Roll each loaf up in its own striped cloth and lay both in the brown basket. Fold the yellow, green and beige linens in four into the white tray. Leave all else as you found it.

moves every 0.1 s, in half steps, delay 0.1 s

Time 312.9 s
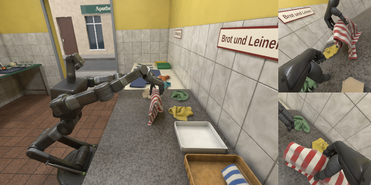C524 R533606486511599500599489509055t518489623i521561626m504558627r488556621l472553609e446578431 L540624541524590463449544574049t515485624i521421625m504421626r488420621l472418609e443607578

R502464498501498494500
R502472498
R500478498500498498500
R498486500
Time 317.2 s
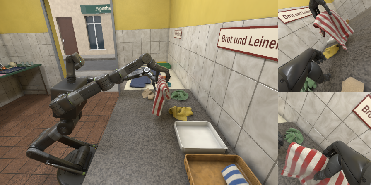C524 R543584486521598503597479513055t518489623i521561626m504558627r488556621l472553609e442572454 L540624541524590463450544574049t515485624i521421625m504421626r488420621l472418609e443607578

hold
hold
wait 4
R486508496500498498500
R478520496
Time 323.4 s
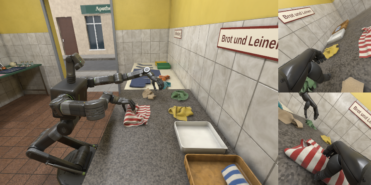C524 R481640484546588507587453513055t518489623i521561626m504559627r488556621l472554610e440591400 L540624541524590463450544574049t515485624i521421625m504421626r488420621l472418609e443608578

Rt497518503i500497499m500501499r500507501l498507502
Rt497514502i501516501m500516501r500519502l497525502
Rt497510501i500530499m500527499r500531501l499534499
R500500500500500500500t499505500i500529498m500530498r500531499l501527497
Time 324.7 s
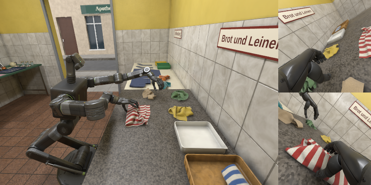C524 R481640484546589506588454513080t515499624i521594625m504595626r487595622l473592608e439590400 L540624541524590463449544574049t515485624i521421625m504421626r488420621l472418609e443608578

R493432493498500514500
R504420486496500518500
R518426466496502522500
R530446445498502522500
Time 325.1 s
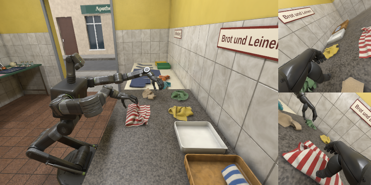C524 R481626482536593504592464513080t515499624i521594625m504595626r487595622l473592608e434581396 L539624541524590463450544574049t515485624i521421625m504421626r488420621l472418609e443608578

R540464432500502520500
R546478427498502516500
R548486425498504514500
R548490425499504512500
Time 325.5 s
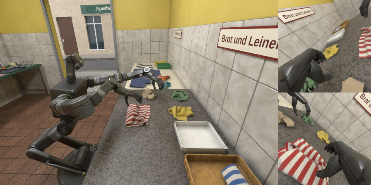C524 R490620467522598503597478512080t515499624i521594625m504595626r487595622l473592608e427581387 L540624540524590463449544574049t515485624i521421625m504421626r488420621l472418609e443608578

R547494425499504512500
R549498423499506512500e486508482
R548500425499506512500e491506489
R546502427499506512500e497508494
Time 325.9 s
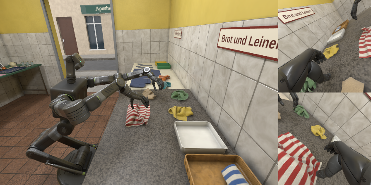C524 R500619451512599501599487509080t515499624i521594625m504595626r487595622l473592608e424583383 L540624540524590464450544574049t515485624i521421625m504421626r488420621l472418609e443608578

R544506432499506510500e504508500
R539506440499506508500
R529506453499504506500
R520504466500502504500
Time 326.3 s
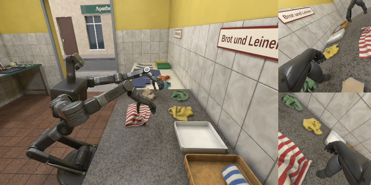C524 R509621437505600501600495505080t515499624i521594625m504595626r487595622l473592608e424585382 L540624540524590464450544574049t515485624i521421625m504421626r488420621l472418609e443608578

R510500483498502502500
hold
R498498502
hold
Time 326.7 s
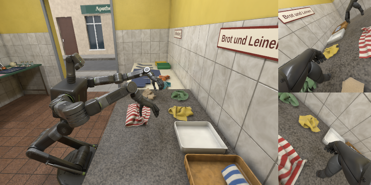C524 R511622434503600500600497504080t515499624i521594625m504595626r487595622l473592608e425585382 L540624540524590464450544574049t515485624i521421625m504421626r488420621l472418609e443608578

R498498502
hold
R498498504
hold
R498496504
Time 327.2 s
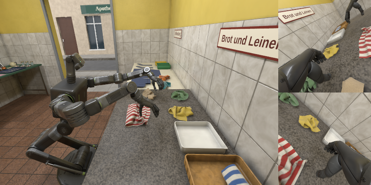C524 R511622434503600500600497504080t515499624i521594625m504595626r487595622l473592608e425585382 L540624540524590464449544574049t515485624i521421625m504421626r488420621l472418609e443608578

hold
hold
hold
R500498514500498500500t500507500i500495500m500495500r500495500l500493501 L486498484502498502500t500496500i500501500m500501500r500502500l500502500
R505500529500494500500t500512500i500489500m500489500r500489500l500488501 L476498465504498502500t500492500i500504500m500502500
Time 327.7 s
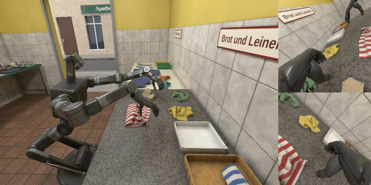C524 R512622434503600500600497504080t515500624i521594625m504595626r487594622l473592608e425585383 L539624540524590464449544574049t515485624i521421625m504421626r488420621l472418609e442609579

R507500545500492498500t500513500i500488500m500488500r500488500 L463498450508496505500t500497500i500501500m500501500
R508502555500490498500t500511500i500488500m500488500r500488500l499495499 L455498437509494507500t500502500m500501500
R508506559500488498500t500503500i500499500m500499500r500495500l499502499 L452500428509494509500i500499500
R508510557502488496500t500508500i500497500m500499500r500496500l499500500 L452502428511494509500
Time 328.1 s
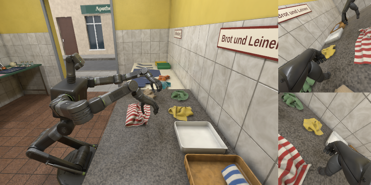C524 R513622444504600500599496510051t515514624i521580625m504581626r488580622l473580609e430585388 L532625528522593470445537575045t515482624i521423625m504422626r488422622l472420609e440612585

R510514557502488496500t500502500i500497500m500497500 L452504426513494509500e502486498
R508518555500486496500t500502500i500497500m500497500l500499500 L454506427513492509500e505480490
R507524549500484496500t500499500i500498500 L457510433515490512500
R506532539500482496500m500498500 L459516435517490514500
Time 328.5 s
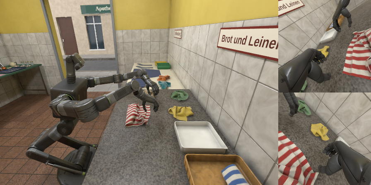C524 R516626456506600501598493520046t515517624i521578626m504579626r488578622l472580609e435587393 L522627513516597480438526575046t515484624i521423625m504422626r488422622l472420609e440608584

R501542524502486496500 L469524450518488516500
R499548510502490498500 L481532468517490514500
R498548502 L490546485511494509500
R498546502 L494558495
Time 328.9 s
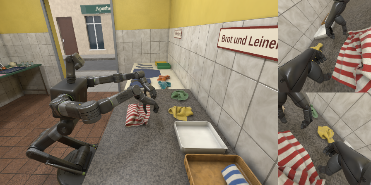C524 R517636461508600503595492529045t515517624i521577626m504577626r488578622l472580609e436592393 L517633504507600493431510572046t515484624i521423625m504422626r488422622l472420609e443607578

R498536502 L498552502
R498524502e504508502 L498536504
R498510502e502500502 L498516502
Le500496500
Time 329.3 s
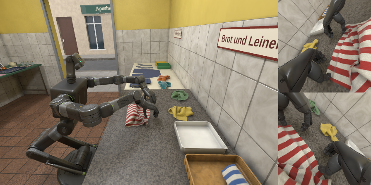C524 R517643461508600503595492529045t515517624i521577626m504577626r488578622l472580609e436594393 L516643504506600494431508572046t515484624i521423625m504422626r488422622l472420609e443612578

hold
hold
R498510500498500498500 L498510502
R498520500 L498520502
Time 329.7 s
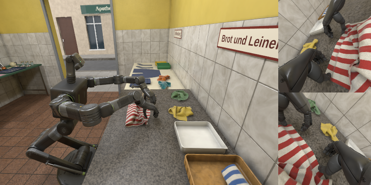C524 R517643461508600503595492529045t515517624i521577626m504577626r488578622l472580609e436594393 L517643504506600494431508572046t515484624i521423625m504422626r488422622l472420609e442611579

R498516500 L498516502
hold
hold
hold
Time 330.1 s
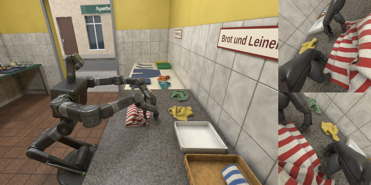C524 R517646461509600502595491529045t515517624i521577626m504577626r488578622l472580609e436595393 L517646504506600494431508572046t515484624i521423625m504422626r488422622l472420609e442612579

hold
R498498502
L502498502
hold
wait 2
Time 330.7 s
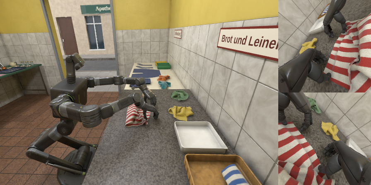C524 R517646461509600502595491529045t515517624i521577626m504577626r488578622l472580609e436595393 L517646504506600494431508572046t515484624i521423625m504422626r488422622l472420609e442612579

L498498500
R498500500 L498500500
R498502500 L498502500
R498504500 L498502502
L498502502
L498504502
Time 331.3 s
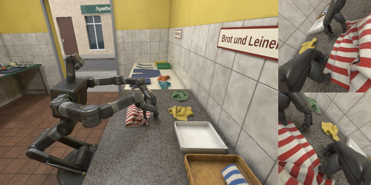C524 R516647461509600502595491529045t515517624i521577626m504577626r488578622l472580609e436595393 L517647504506600494431508572046t515484624i521423625m504422626r488422622l472420609e442613578

R500504502t500499500
hold
hold
R498504500
Lt501501500
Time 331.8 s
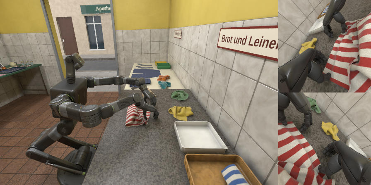C524 R517647461508600502595491529046t515516624i521577626m504577626r488578622l472580609e436595393 L517647504506600494431508572046t514483624i521423625m504422626r488422622l472420609e442613578

R502504500500498500500 L502502500
R512504499500496500500t500499501 L506502503498498498500
R524502501500494498500 L512502503
R536502500498490498500 L515502506
R542502501500488500500t500502500 L520502504t500499501
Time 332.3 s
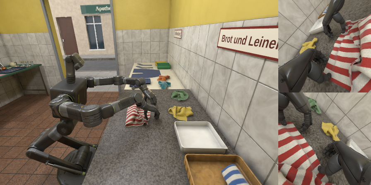C524 R520646461508600503594491533048t515514625i521577626m504577626r488578622l472580609e438596396 L519647505506600494430509571047t516485624i521423625m504422626r488422622l472420609e443613577

R544502501500490500500 L520502504
R542502501500490498500t500503500 L520502504
R542500503500490498500 L519502506t499499500
R538500502500490498500t499503500 L517502506t498499500
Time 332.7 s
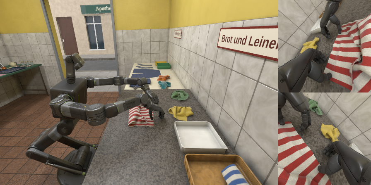C524 R529646461508600503591492540047t515515625i521577626m504577626r488578622l472580609e442599402 L523646505506600494430509571046t517484625i521423625m504422626r488422622l472420609e444612574

R528500501500492498500 L512502503
R516500500t499502499 L508502503
R506500501500498498500 Lt498500500
Lt498500499
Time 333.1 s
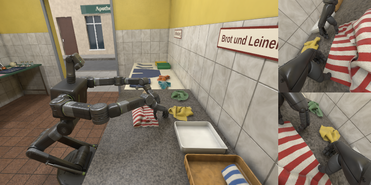C524 R535647462508600504589491544044t515517624i521577626m504577626r488578622l472580609e444600406 L526646506506600494430509571046t516483625i521423625m504422626r488422622l472420609e444612572

Rt499500500 Lt498501499
hold
R498492500500502500500
R496482498498504502500t499499500
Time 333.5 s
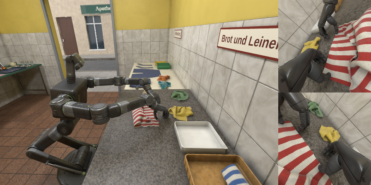C524 R535647461508600504589491544044t515518624i521577626m504577626r488578622l472580609e444600406 L526647506506600494430509571045t515483624i521423625m504422626r488422622l472420609e444612572

R493476489498506504500
R488478477498504504500t500499500
R484484464498502504500 Lt499501501
R482490458498502504500
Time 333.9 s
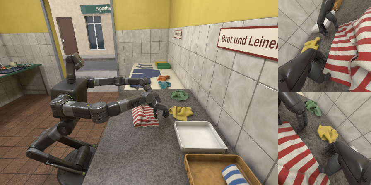C524 R534643457506600502591494541045t515517624i521577626m504577626r488578622l472580609e442597403 L526647506507600494430509571046t514483624i521423625m504422626r488422622l472420609e444612572

R479498457497500506500 L498500502t500502501
R472504463
R471506471500500502500
R476506479500500502500
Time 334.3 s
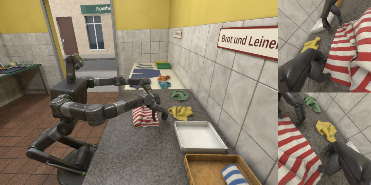C524 R529643449503600501591497541045t515517624i521577626m504577626r488578622l472580609e438598396 L526646506507600494430509571046t514483625i521423625m504422626r488422622l472420609e444612572

R483504488
hold
Lt501502500
hold
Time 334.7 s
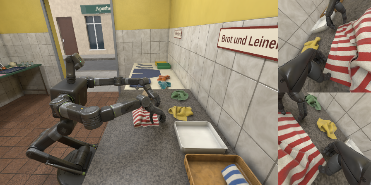C524 R526644446502600501591498541045t515517624i521577626m504577626r488578622l472580609e437598394 L526646506507600494430509571046t514483625i521423625m504422626r488422622l472420609e444612572

Lt501503500
R498500502 L498500502500500502500
R498506504 L496500502504500504500
R500510504 L496500500505500507500
R500510504498502500500 L498500500507500507500t500502500
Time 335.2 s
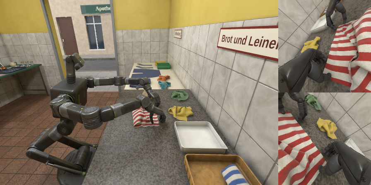C524 R526645447502600501591498541045t515517624i521577626m504577626r488578622l472580609e437599394 L525647506504600495430506571047t515485625i521423625m504422626r488422622l472420609e445611570

R498506502 L498500500506502505500
R498500502500500500500 Lt500500499
R498498502 L496498502500500500500
Lt500499500
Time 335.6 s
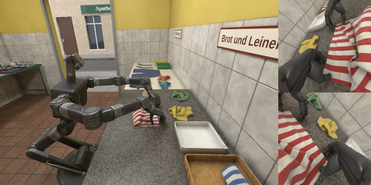C524 R527647447502600501591498541045t515517624i521577626m504577626r488578622l472580609e437599394 L525647505501600498431502572048t515485624i521423625m504422626r488422622l472420609e446610568

hold
R498498502 L498498502t500499501
R498502502 L498500502
R498504502 L498502502t500499500
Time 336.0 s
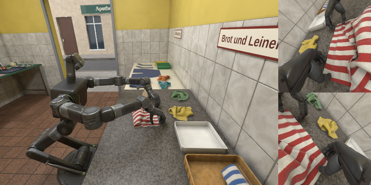C524 R527647447502600501591498541045t515517624i521577626m504577626r488578622l472580609e437599394 L525647505501600498430502572047t515484625i521423625m504422626r488422622l472420609e445610568

R498504502 L498504502
R498506502 Lt500499500
L498506502
R498506500t502499501
Lt500499500
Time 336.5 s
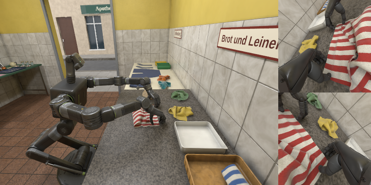C524 R526647447502600500591498541045t514517624i521577626m504577626r488578622l472580609e438599394 L525647505501600498430502572046t515484624i521422625m504422626r488422622l472420609e445611568

hold
Lt500499500
Rt502498500
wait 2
Rt501504500i500495500m500494500r500495500l500495500 Lt500495500i500505500m500505500r500505500l500506500
R498506502 L500506500
Ri500495500m500494500r500495500l500495500 L500504500i500505500m500506500r500505500l500505500
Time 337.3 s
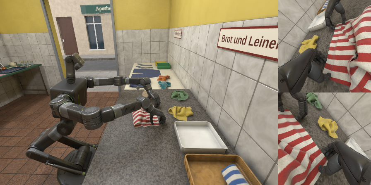C524 R526647447501600500591499541040t514518624i521574626m504573626r488574622l472576609e438599394 L525647505501600499430502572041t514482624i521426625m504426626r488426622l472425609e446611568

Rt501504500i500494500m500494500r500495500l500495500 Lt501495500i500505500m500506500r500505500l500505500
Rt501504500i500494500m500494500r500495500l500495500 Li500505500m500506500r500505500l500505500
Rt501505500i500494500m500494500r500495500l500495500 Lt501495500i500505500m500506500r500505500l500505500
Ri500494500m500494500r500495500l500495500 Lt500495500i500505500m500506500r500505500l500505500
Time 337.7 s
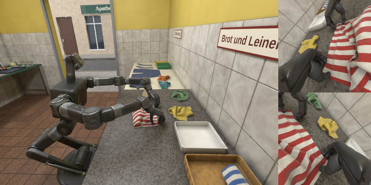C524 R526647447501600500591499541032t515519624i521567626m504566626r488568622l472570609e438599394 L525647505501600499430502572031t515479624i521432625m504433626r488431622l472431609e446610568

Rt500505500i500494500m500494500r500495500l500495500 Lt500495500i500505500m500506500r500505500l500505500
Rt500506500i500494500m500494500r500495500l500495500 L498506502t500495500i500505500m500506500r500505500l500505500
R498504502i500494500m500494500r500495500l500495500 Lt500494500i500505500m500506500r500505500l500505500
Rt501506500i500494500m500494500r500495500l500495500 Lt501494500i500505500m500506500r500505500l500505500
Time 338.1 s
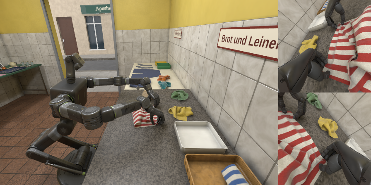C524 R526647447501600500591499541020t514523625i521560626m504558626r488562622l472564609e438599394 L525647505501600498430502572020t514475625i521438626m504441626r488438622l472437609e446611568

R500506500t501507500i500494500m500494500r500495500l500495500 Lt501494500i500505500m500506500r500505500l500505500
Rt501507500i500493500m500494500r500494500l501494500 Lt501494500i500506500m500506500r500505500l500505500
Rt500507499i500493499m500494499r500494500l501494500 Lt500494500i500506500m500506500r500505500l501505500
Rt500507499i500492498m500494499r500494500l500494500 Lt500494500i500506500m500506500r500505500l501505500
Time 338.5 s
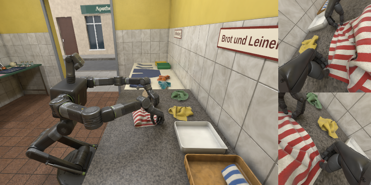C524 R526647447502600500591498541007t515530625i521552626m504551626r488555622l473557609e438599394 L525647505501600498430502572007t515469625i521444626m504448626r488444622l472443609e446611568

Rt500506500r500494500l500495500 Lt500494499i500507499m500506499r500505500l500505500
Rt500505500r500494500l500495500 L500506502t501494500i500507499r500505500l500505500
Rt501502500i499500500l500495500 Lt501494500i500506499r500505500l500505500
R498506500t502515495i499493497m501495498 Lt500495500r500505500
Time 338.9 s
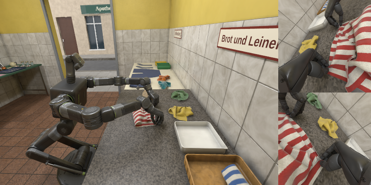C524 R526647447502600501591498541001t514533625i521549625m504548626r487548622l472551610e438599394 L525647505501600498430502572000t515463625i522449626m504453625r488450622l472449609e446611568

Rt503527489i498486494m501492496 Lt500497499i499502499
Rt505535483i498481490m501489494 Lt502483494i499509496m501504498
Ri497482491 Lt504471487i498516493m501507496
Rt505535483 Lt505462481i497520490m501509495
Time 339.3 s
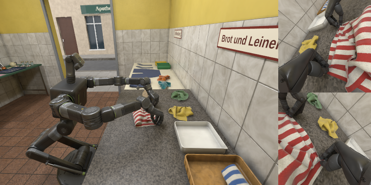C524 R526647447502600501591498541000t514535624i522547625m505548626r488548622l472549609e438599394 L525647505501600498430502572000t514463625i521451625m504456624r488453622l472451609e446611568

R498506500i497482491 L498504502
hold
R498506502 L498506500
Ri497481490
hold
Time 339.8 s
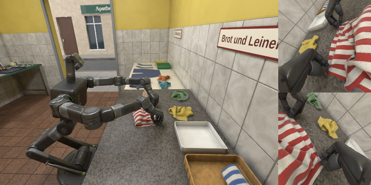C524 R526647447502600500591498541000t515535624i522547625m506548626r488548622l472549609e438599394 L525647505501600498430502572000t515460624i522449626m506456624r488453622l472451609e446611568

R498506504
L498506500
hold
R498506504 L498506498
hold
R498506504
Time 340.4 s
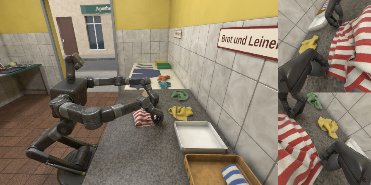C524 R527647447502600500591498541000t515535624i522547625m506548626r488548622l472549609e438599394 L525647505501600498430502572000t515460624i522449626m506456624r488453622l472451609e446611567

hold
R497506506 L498506500
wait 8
R498496504500502502500 L498494500500498500500
R496482504 L496480500
